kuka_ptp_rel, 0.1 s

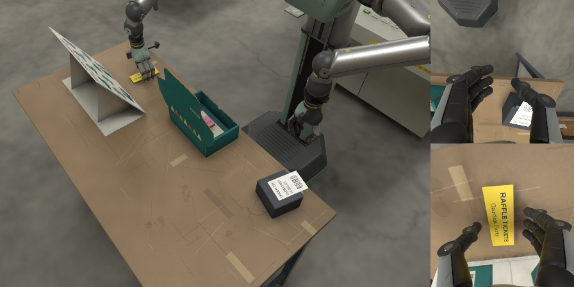R joints 85 34 -123 50 -59 19 27, 631 -416 30, -1 0 -100, 9 100 0, 76, tips 0 -48 145, 23 45 147, 0 46 147, -23 46 147. L joints 105 64 -123 121 -70 -4 54, 418 333 131, 0 0 -100, 0 100 0, 31, tips 0 25 145, 23 -24 146, 0 -24 146, -23 -24 146. Torso joints 795. Base. Camera 1143 722 1053, -39 -47 -79, -78 63 1

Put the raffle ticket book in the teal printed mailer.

R: PTP_REL {A1 -0.86, A2 -0.62, A3 -0.10, A4 -1.31, A5 0.51, A6 0.38, A7 -0.25}
R: GRIP(76.1)
L: PTP_REL {A1 -0.02, A2 -0.05, A3 0.00, A4 -0.06, A5 0.01, A6 0.02, A7 0.00}
L: GRIP(31.8)
